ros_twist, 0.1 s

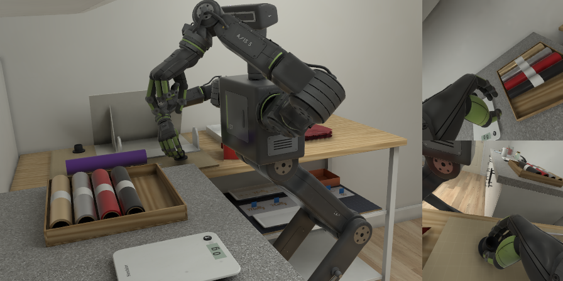R 174 -387 50, -33 20 -93, 40 92 5, 30, tips 15 24 124, 21 69 125, 4 69 125, -12 63 122, -27 65 109. L 401 287 376, 0 0 -100, -100 0 0, 26, tips 15 -26 124, 24 -67 125, 6 -67 125, -10 -40 66, -21 -39 60. Base. Camera 676 1234 579, -35 -89 -28, -92 38 -5

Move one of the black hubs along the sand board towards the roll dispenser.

right_twist: {linear: {x: 0.000, y: 0.003, z: -0.034}, angular: {x: 0.00, y: 0.00, z: 0.00}}
right_gripper: {position: 0.015}
right_thumb: {thumb_x: 0.000, thumb_y: 0.000, thumb_z: 0.000}
right_index: {index_x: 0.000, index_y: 0.000, index_z: 0.000}
right_middle: {middle_x: 0.000, middle_y: 0.000, middle_z: 0.000}
right_ring: {ring_x: 0.000, ring_y: 0.000, ring_z: 0.000}
right_little: {little_x: 0.000, little_y: 0.000, little_z: 0.000}
left_twist: {linear: {x: 0.000, y: 0.000, z: 0.000}, angular: {x: 0.00, y: 0.00, z: 0.00}}
left_gripper: {position: 0.026}
left_thumb: {thumb_x: 0.000, thumb_y: 0.000, thumb_z: 0.000}
left_index: {index_x: 0.000, index_y: 0.000, index_z: 0.000}
left_middle: {middle_x: 0.000, middle_y: 0.000, middle_z: 0.000}
left_ring: {ring_x: 0.000, ring_y: 0.000, ring_z: 0.000}
left_little: {little_x: 0.000, little_y: 0.000, little_z: 0.000}
cmd_vel: {linear: {x: 0.000, y: 0.000}, angular: {z: 0.00}}
